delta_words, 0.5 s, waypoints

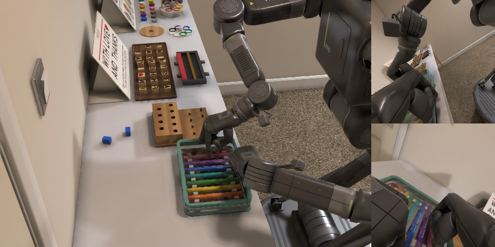R 65 796 909, -23 96 -13, -96 -25 -10, 0, tips 21 44 80, 17 49 125, 6 44 75, -10 40 67, -22 39 60. L 170 821 852, 3 94 34, 18 33 -93, 0, tips 21 -44 80, 17 -48 125, 6 -44 74, -10 -40 66, -22 -39 60. Base. Camera 851, -1 61 80, 100 1 0

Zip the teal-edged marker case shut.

R down 11 away 2 tipaway 1 tipright 1t500501500i499502501m500500500r500500501l500500501 L left 1 away 3 tipaway 0t500500500i499498501m500500500r500500500l500501501 B500500500
